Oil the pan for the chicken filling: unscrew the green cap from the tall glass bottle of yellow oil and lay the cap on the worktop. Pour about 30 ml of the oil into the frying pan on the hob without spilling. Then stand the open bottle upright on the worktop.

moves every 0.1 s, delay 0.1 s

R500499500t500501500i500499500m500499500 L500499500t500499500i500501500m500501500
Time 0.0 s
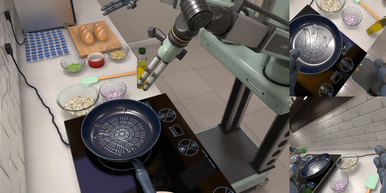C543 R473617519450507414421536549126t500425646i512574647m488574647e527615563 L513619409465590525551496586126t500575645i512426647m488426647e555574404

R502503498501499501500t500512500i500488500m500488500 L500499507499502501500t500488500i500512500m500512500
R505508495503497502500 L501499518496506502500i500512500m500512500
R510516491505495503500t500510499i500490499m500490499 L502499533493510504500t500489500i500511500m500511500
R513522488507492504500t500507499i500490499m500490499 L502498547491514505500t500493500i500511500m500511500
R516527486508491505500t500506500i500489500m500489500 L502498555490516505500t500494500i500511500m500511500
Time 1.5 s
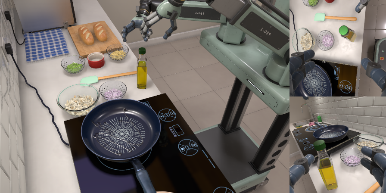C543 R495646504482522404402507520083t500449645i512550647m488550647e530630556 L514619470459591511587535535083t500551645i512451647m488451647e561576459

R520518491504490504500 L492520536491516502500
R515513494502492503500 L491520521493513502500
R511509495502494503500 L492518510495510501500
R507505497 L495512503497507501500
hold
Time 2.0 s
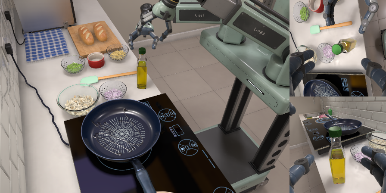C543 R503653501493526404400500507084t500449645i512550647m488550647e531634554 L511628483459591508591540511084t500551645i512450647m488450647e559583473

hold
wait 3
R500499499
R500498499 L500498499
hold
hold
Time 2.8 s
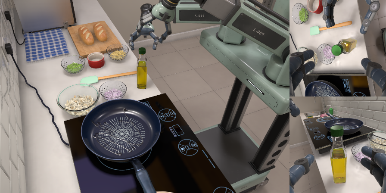C543 R503653501493526404400500507084t500449645i512550647m488550647e531634554 L510629483458591508591541509084t500551645i512450647m488450647e558584473

hold
R500508491t500506500i500495500m500495500 L498501499497507498500t500492500i500507500m500507500
R499517482 L496503500493515496500t500487500i500512500m500512500
R498526473i500495500m500495500 L493505500489523493500i500512500m500512500
R497528469i500495500m500495500 L492507500487529491500t500493500i500512500m500512500
R498524469i500495500m500495500 L491508500487533490500t500491500i500511500m500511500
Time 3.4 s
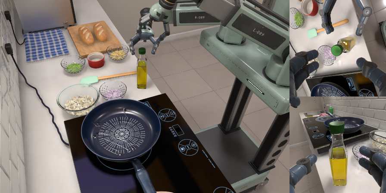C543 R503658496494526404400500507074t500454645i512545647m488545647e531638550 L509630483464593507593537492064t500541645i512460647m488460647e554583474

R499518474t500501500i500495500m500495500 L490508500488534490500t500496500i500503500m500503500
R499511481t500504500i500495500m500495500 L490508500489534490500t500483497i500512498m500512498
R499506487t500505500i500495500m500495500 L490508500491535489500t500498500i500503500m500503500
R500503493t500505500i500495500m500495500 L491508500492535489500t500485496i500513497m500513497
R500501497t500505500i500495500m500495500 L491508500493535489500t500503502i500498501m500498501
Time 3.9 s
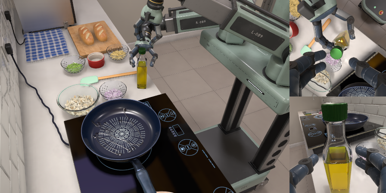C543 R502666485494526404400500507064t500458645i512539647m488539647e530644542 L505634483482598504578516440037t500527644i512473646m488473646e539583476

Rt500505500i500495500m500495500 L492506500495533490500
Rt500505500i500495500m500495500 L493505500496530492500t500507502
Rt500505500i500495500m500495500 L495504500498524494500i500497500m500497500
Rt500505500i500495500m500495500 L497502500499518496500
R501502500t500505500i500495500m500495500 L499501500499511497500
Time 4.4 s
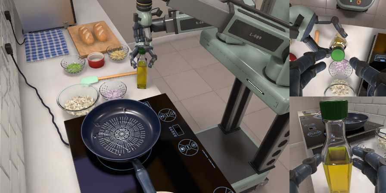C543 R502667484493526404400500507050t500465645i512532647m488532647e530645541 L502637483498600501542502409041t500530646i512471647m488471647e527584478

R501505500t500505500i500495500m500495500 L500500499500505499500
R501506500t500501500i500499500m500499500
R500506499t500514496i500489497m500488497
Rt500528490i500478493m500478493 L500499500
Rt500536484i500470489m500470489
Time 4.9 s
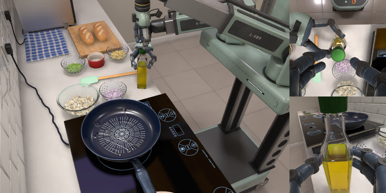C543 R502668484493526404400500507043t500469645i512529647m488529647e530646541 L502637483500600501533500405043t500530646i512471646m488471646e525584478

hold
Rt500535484i500470489m500470489
hold
L500500499500502500500
L500501499500512500500
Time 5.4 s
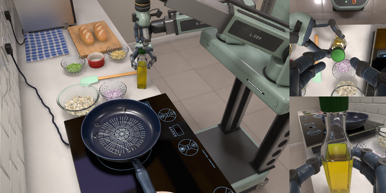C543 R502668484493526404400500507040t500471644i512528646m488528646e530646541 L502637483500600501533500405043t500530646i512471646m488471646e525584478

L500504499500525500500
L499506499500539500500
L499508499500549500500
L499509500500555500500
L499509500500557500500
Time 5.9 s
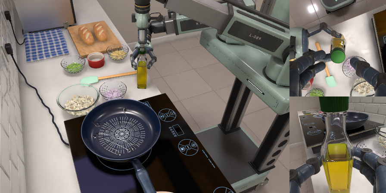C543 R502668484493526404400500507040t500471644i512528646m488528646e530646541 L502640483500600500482500402043t500530646i512471646m488471646e525587478

L500509500500558500500
L500509499500557500500
L500508499500554500500
L499506499500548500500
L499503499500539500500
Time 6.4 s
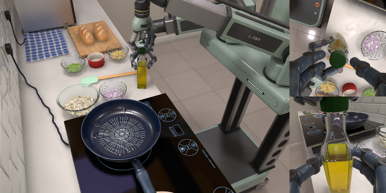C543 R502668484493526404400500507040t500471644i512528646m488528646e530646541 L502644483500600500417500445043t500530646i512471646m488471646e525590478

L500501500501529500500
L500500500501517500500
hold
L500499499500502501500
hold
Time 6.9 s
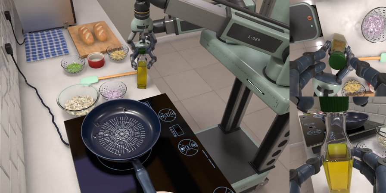C543 R502668484493526404400500507040t500471644i512528646m488528646e530646541 L502645483501600501401501483043t500530646i512471646m488471646e525591478

L500499499
Lt500495500i500505500m500505500
L499500499500501499500
Lt500495500
L499500499500501500500t500495500i500505500m500505500
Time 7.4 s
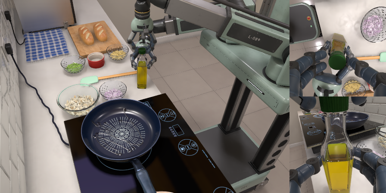C543 R502668484493526404400500507040t500471644i512528646m488528646e530646541 L502645483500600500401500484035t500526646i512474646m488474646e525591478

Lt500495500i500505500m500505500
Lt500495500
L500500500500499500500t500495500i500505500m500505500
Lt500500499i500505500m500500501
L500500500500498500500t500493498i500504499m500505499
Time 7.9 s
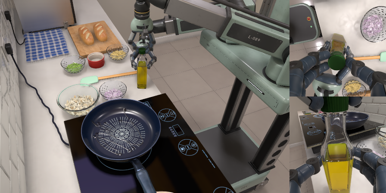C543 R502668484493526404400500507040t500471644i512528646m488528646e530646541 L501645483500600500401500484025t500521646i512479647m488479647e525591478

L502500500500496500500t500479491i500514494m500515494
L503499500500492500500t500473487i500519492m500520491
L504499501500490500500t500474488m500519493
L504499502500489500500t500471486i500520492m500520492
L503499502500489500500t500469483i500522490m500523490
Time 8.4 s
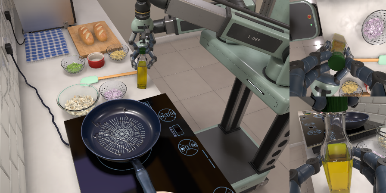C543 R502668484494526404400500507040t500471644i512528646m488528646e530646541 L502645483500600500403500476021t500520645i512482646m488481646e526591478

R499502499500501499500 L502499502500490499500t500466480i500524489m500525488
L501499501500490499500t500466481
L501499501500490499500
L501499501501490500500m500526488
L501499501501490500500
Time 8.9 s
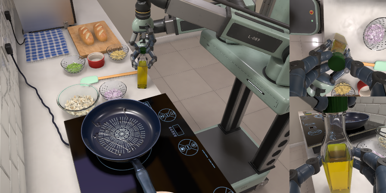C543 R503668485494525403400500506040t500471644i512528646m488528646e530647541 L502645483500600500408500462020t500519644i512483645m488481646e526591479

L500499501500490500500
Rt500534486i500470489 L500499501500491500500
L501499501500493500500
hold
hold
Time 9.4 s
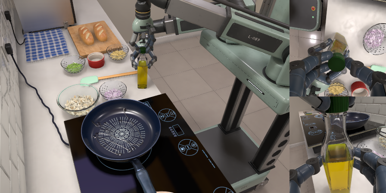C543 R503668485494525403400500506040t500471644i512528646m488529647e530647541 L502645483500600500413500451020t500519644i512484645m488480646e526591479

hold
Lt500482493i500511496m500514495
Rm500469488 Lt500501500i500501500m500501500
Lt500502500i500498500m500498500
Lt500503500i500496500m500496500
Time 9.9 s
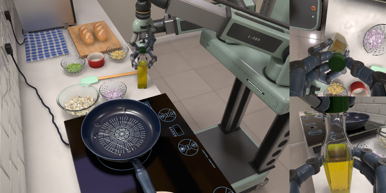C543 R502668485494525403400500506040t500471644i512528646m488528646e530647541 L502645484500600500413500450023t500522645i512483646m488480646e526591479

Lt500506499i500489500m500491500
Lt500507500i500488501
L500499500t500507500i500492501
Lt500503500m500497500
L499499499
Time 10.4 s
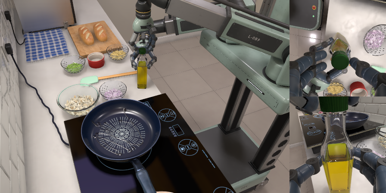C543 R502668484493525404400500507040t500471644i512528646m488528646e530647541 L503645484500600500414500449042t500531645i512471646m488472646e526591479

L498499498t500499500i500499500
L497500497
L496500497
L497500497500503500500
L498499498500509500500
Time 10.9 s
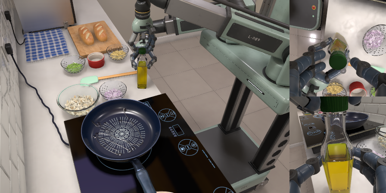C543 R502668484493526404400500507040t500471644i512528646m488528646e531647541 L502645483500600500414500449043t500531645i512471646m488471646e525591478

L500499499500513500500
L500499499500514500500
L500499499500512500500
hold
hold
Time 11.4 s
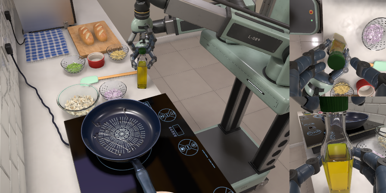C543 R502668484493526404400500507040t500471644i512528646m488528646e531647541 L501645483500600500407500464043t500531645i512470646m488471646e525591478

hold
L500500500500501500500t500496500i500505500m500504500
hold
Lt500496500i500505500
Lt500496500i500505500m500504500
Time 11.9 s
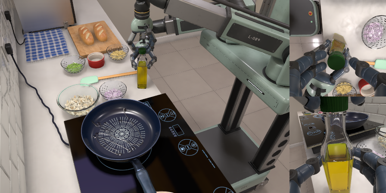C543 R502668484493526404400500507040t500471644i512528646m488528646e531647541 L501645483500600500405500467037t500528645i512474646m488473646e525591478

Lt500496500i500505500m500504500
Lt500496500i500505500
L500499500500499500500t500496500i500505500m500504500
L501499500t500496501i500499500m500504501
L502499500500495500500t500496501i500499500
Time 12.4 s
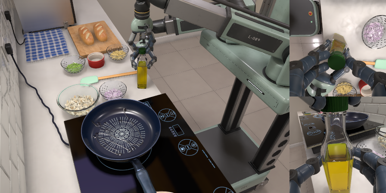C543 R502668484493526404400500507040t500471644i512528646m488528646e531647541 L501645483500600500406500467027t500522645i512479647m488478646e525591478

L503500501500492500500t500501500m500504500
L504500502500490500500t500492497i500507498m500505498
L503500502501489500500t500478490i500518494m500515494
L502500502501489499500t500466482i500526489m500523489
L501500501500490499500t500464479i500526488m500525488
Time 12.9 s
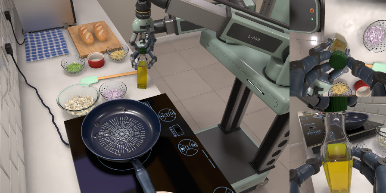C543 R502668484493525404400500507040t500471644i512528646m488528646e531647541 L502645484499600500411500455021t500521645i512482646m488483646e526591479

L501499501500490499500t500464480
L501499501500490500500t500465481m500523489
L501499501500491500500
L500499501500491500500
L500499501500491500500
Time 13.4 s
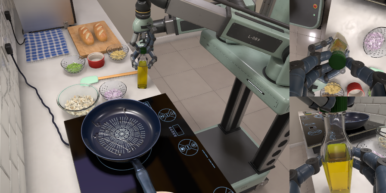C543 R503668484494525403400500506040t500471644i512528646m488528646e531647541 L502645484500600500417500444020t500520645i512482646m488484645e526591479

L500499500501491500500
L501499500501493500500
hold
hold
hold
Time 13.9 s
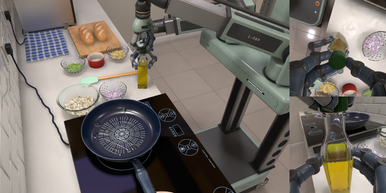C543 R503668484495525403400500505040t500471644i512528646m488528646e530647541 L502645484500600500423500437020t500520645i512482646m488484645e526591479

L501499501500495500500
L500499501500492500500
L500499501500490500500
L500499500500489500500
L500499500500489500500
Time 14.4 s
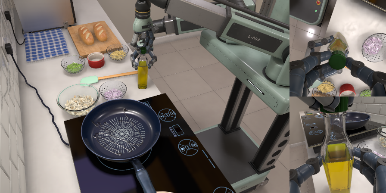C543 R503668485495525403400500505040t500471644i512528646m488528646e530647541 L502645484500600500427500431020t500520645i512482646m488484645e526591479

Rt500533487i500469488 L500499500500489500500
L500499500500489500500
L500499501501489500500
L500499501501489500500
L500499500500489500500
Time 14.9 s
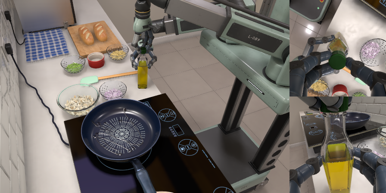C543 R503668485495525403400500505040t500471644i512528646m488528646e530647541 L502645484500600500437500422020t500520645i512482646m488484645e526591479

L500499500500489500500
L500499500500489500500
L500499501500488500500i500527488m500523490
L500499501500487500500
L500499500500484500500
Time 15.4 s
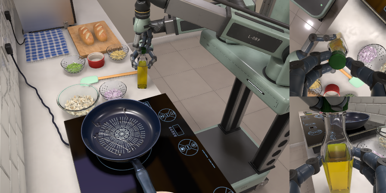C543 R502668485494525403400500506040t500471644i512528646m488528646e530647541 L502645484500600500448500414020t500520645i512482646m488484645e526591479

L500499499501481500500
L499499498501477500500
L499499497500472500500
L500499496500465500500
L501499496500457500500
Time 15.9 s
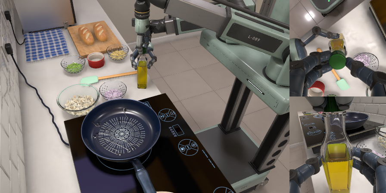C543 R502668484493525404400500507040t500471644i512528646m488528646e530647541 L502645483500600500478500403020t500520645i512482646m488484645e525591479

L501499496500449500500
L501499497500443500500
L502499498500439500500t500467482i500528487
L502499499500438500500
L502499499500437499500
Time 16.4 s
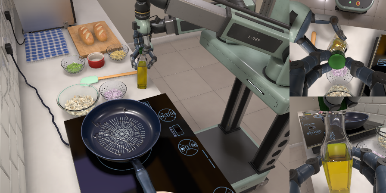C543 R502668484493525404400500507040t500470644i512528646m488528646e530647541 L502645482500600501554501416020t500520645i512481646m488484645e526591478

L502499499500437499500
L501499500500438499500
L501499500499438500500
L501499501499438499500
L501499501500437499500
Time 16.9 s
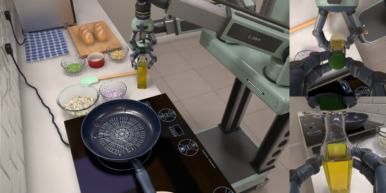C543 R502668484493525404400500507040t500471644i512528646m488528646e530647541 L502645482500600500600500508020t500520645i512482646m488484645e526591478

L501498501500437500500
L501498501500437500500
L500498501500438500500
L500497501500438499500
L499497501500438499500i500529486
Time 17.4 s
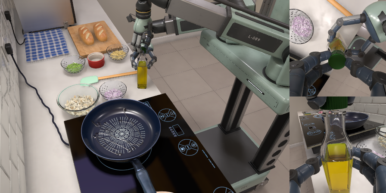C543 R502668484493525404400500507040t500471644i512528646m488528646e531647541 L503645483500600500549500587020t500520645i512482646m488484645e526590479

L499497501500437500500
L499496500500437500500
L499496500500437500500
L499496500501438500500
L499496500500439500500
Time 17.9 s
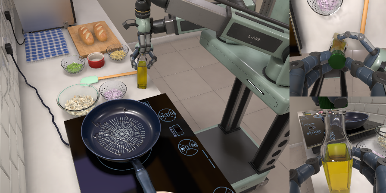C543 R502668484493525404400500507040t500471644i512528646m488528646e531647541 L502644483500600500464500593020t500520645i512482646m488484646e526590479

L499497499500447500500
L499500499500458500500
L499500499500475500500
hold
hold
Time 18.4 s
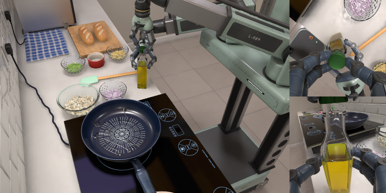C543 R502668484493525404400500507040t500471644i512528646m488528646e531647541 L502643483500600500409500542020t500520645i512482646m488484645e525589479

hold
R500497499 L500493499t500469484i500527487m500521491
R500493499 L500486499t500475489i500523490m500516494
R500489499 L500478499t500478491i500520491m500513495
R500486500 L500475499t500481493i500518493m500511496
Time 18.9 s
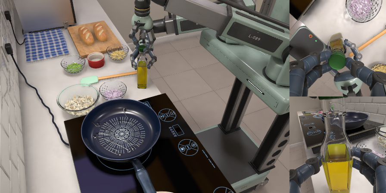C543 R502668484493526404400500507040t500470645i512528646m488528646e531645541 L502641483500600500409500542020t500520645i512481646m488484646e525586479

R499486503 L500476500t500483494i500516493m500509497
R498485507 L501481499t500484494i500515494m500508497
R495482513 L501490498t500485495i500514495m500507498
R493477518 L502501496t500486495i500513495m500506498
R492475521 L504513490
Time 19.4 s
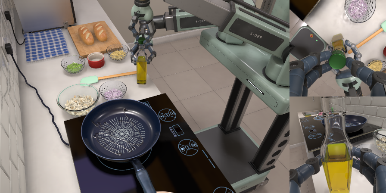C543 R501662487493526404400500507040t500470645i512528646m488528646e530641543 L502633483500600500409500542021t500521645i512481646m488484646e525580479

R492474520 L507524483t500487496
R493473517t500537484i500472489m500472490 L512540474t500485495i500511497m500508497
R494474512 L516555470t500480493i500516495m500513495
R496481505 L516561472t500477490i500522492m500518493
R497488501 L514562476i500524491
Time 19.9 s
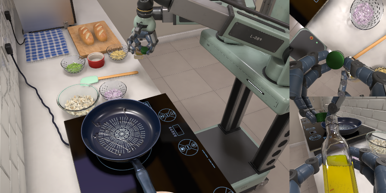C543 R498653496494528404400500507041t500469645i512526647m488527645e526633550 L505645473499600501409499541020t500518644i512477647m488483646e530593468

R498493498 L510564484t500479491i500523492m500516494
L505564492t500480492i500521493m500515495
L502563496t500482492i500520493m500513495
L501561498t500483493i500518494m500512496
L501553499t500484494i500517494m500511496
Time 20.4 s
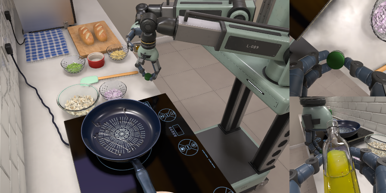C543 R497651496493526404400500507041t500470645i512527646m488528646e526633550 L508674467501600500409500542020t500518644i512478647m488483646e533618465

L501544499t500485495i500516495m500510497
L501532499t500486495i500515495m500509497
L501523499t500486495m500508497
L500514500t500488495i500513496m500507497
L500509500t500489496i500512497m500506498
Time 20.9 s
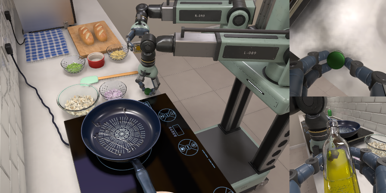C543 R497651496493525404400500507041t500470645i512527646m488528646e526633550 L508691467500600500409500542021t500519645i512478647m488483646e533629465

Ri500472491m500471489 L500504500i500511497
Lt500490496
Lm500506498
hold
hold
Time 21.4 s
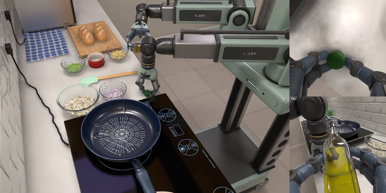C543 R497651496493525404400500507041t500470645i512527646m488528646e526633550 L508693467500600500409500542021t500519645i512478647m488483646e533631465

R501497500497500500500 Lt500495498i500506499m500503499
R502496500493501500500 Lt500500501i500501500m500501500
R503494501487501500500 L501499499t500502500i500498500m500498500
R504493501482502501500 L500497499t500504500i500495500m500495500
R505491500480502501500 L500487499t500510499i500489499m500487500
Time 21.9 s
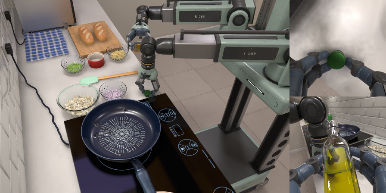C543 R498650496492517402400501508041t500470645i512527646m488528646e527636551 L508693467500600500409500542024t500521646i512477647m488482646e533631465

R505491500479502500500 L500474499t500513500i500488499m500485500
R505491500479502500500 L500458499t500510500i500493499m500489500
R505491500479502500500 L500447498i500498500
R505491500479502501500 L500439498
R505491500479502501500 L500437498
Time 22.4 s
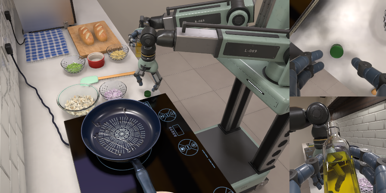C543 R500645497489481403401504511041t500470645i512527646m488528646e531651551 L508677467500600500409500542050t500534645i512466646m488467646e533615465

R505492499479502500500 L500437498
R505491499479502500500 L500437498
R505491499479502500500 L500437499
R505491499479502500500i500473491m500470488 L499437500
R505492499481502500500 L497438504500501500500
